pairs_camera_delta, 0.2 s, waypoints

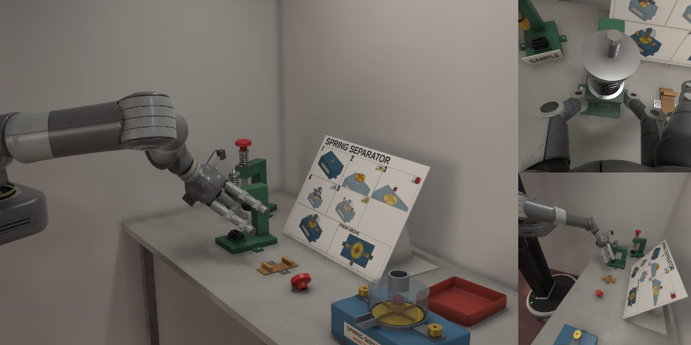R -66 105 1883, 59 59 56, 57 19 -80, 33, tips 0 -29 176, 30 125 157, 0 27 178, -30 124 157. Base. Camera 1528, -3 -96 -27

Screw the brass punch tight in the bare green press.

position x=-1 y=+1 z=+2 rotation rx=-0.2 ry=+15.0 rz=+3.7 grip=-1 thumb thumb_x=+0 thumb_y=+0 thumb_z=+0 index index_x=+0 index_y=+0 index_z=+0 middle middle_x=+0 middle_y=-1 middle_z=+0 ring ring_x=+0 ring_y=+0 ring_z=+0 | base forward=+0 left=+0 turn_left=+0.0
